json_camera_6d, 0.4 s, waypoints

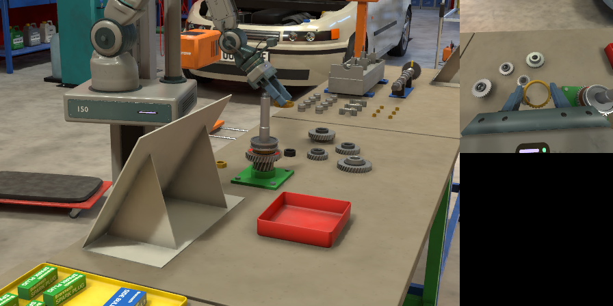R 157 -156 1920, 66 75 2, -30 29 -91, 56. Base. Camera 1420, 1 -95 -30
{"arm": {"position": [0.157, -0.156, 1.920], "rotation": [0.686, -0.598, -0.414, -0.296, 0.290, -0.910], "gripper": 0.056}, "base": [0.000, 0.000, 0.000]}

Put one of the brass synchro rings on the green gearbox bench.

{"arm": {"position": [0.197, -0.094, 2.052], "rotation": [0.716, -0.641, -0.276, -0.094, 0.303, -0.948], "gripper": 0.042}, "base": [0.000, 0.000, 0.000]}
